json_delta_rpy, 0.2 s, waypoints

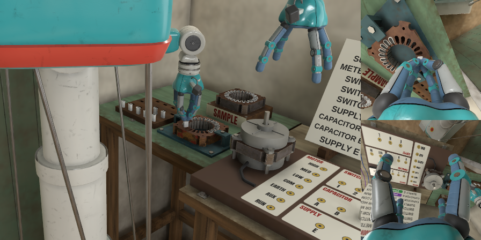R 419 -6 322, 0 0 -100, 0 100 0, 126, tips 0 -73 123, 72 0 123, 0 72 123, -72 0 123. L 329 352 73, 0 -1 -100, -74 -67 0, 4, tips 0 9 124, 6 0 125, 0 -9 125, -7 0 124. Base. Camera -24 -689 534, 28 87 -40, 96 -28 6

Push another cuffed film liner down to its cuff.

{"right": {"position": {"x": -0.1, "y": 0.1, "z": 0.0}}, "left": {"position": {"x": -0.7, "y": 0.4, "z": -3.3}, "rotation": {"roll": 0.1, "pitch": 0.0, "yaw": 2.9}, "grip": 0.00, "thumb": {"thumb_x": 0.0, "thumb_y": -6.0, "thumb_z": -3.0}, "index": {"index_x": -9.0, "index_y": 0.0, "index_z": -5.0}, "middle": {"middle_x": 0.0, "middle_y": 9.0, "middle_z": -4.0}, "ring": {"ring_x": 8.0, "ring_y": 0.0, "ring_z": -4.0}}, "base": {"forward": 0.1, "left": 0.0, "turn_left": 0.0}}
